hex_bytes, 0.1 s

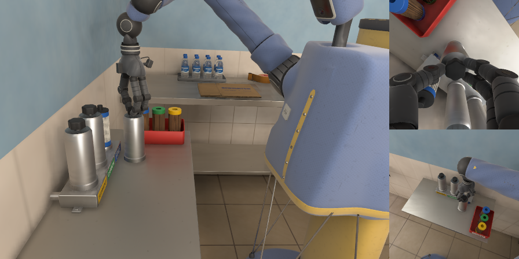R -196 318 935, 0 100 0, 68 0 -73, 30, tips 0 -26 176, 15 26 178, -15 27 178. Base. Camera 511, 2 39 92, 100 -5 0

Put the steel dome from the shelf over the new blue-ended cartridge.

7FA80B77C800800800E818008177FB8007DE7FA8007DF7FB800800800
